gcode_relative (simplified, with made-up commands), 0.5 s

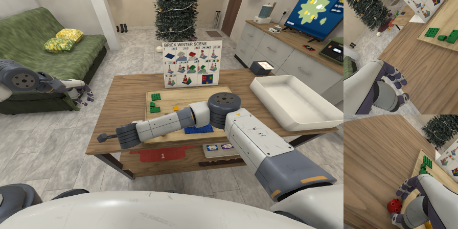R 391 198 835, 0 0 -100, 98 22 0, 38, tips 15 20 125, 24 73 125, 6 74 125, -10 40 66, -21 39 59. L 469 429 991, 0 0 -100, -99 17 0, 16, tips 15 -31 124, 24 -62 126, 6 -62 125, -10 -40 66, -22 -39 60. Base. Head 5 51. Camera 125 7 1365, 62 6 -78, 9 -100 0

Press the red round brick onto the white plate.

T1 G91 G1 X-0.2 Y-0.1 Z-8.4
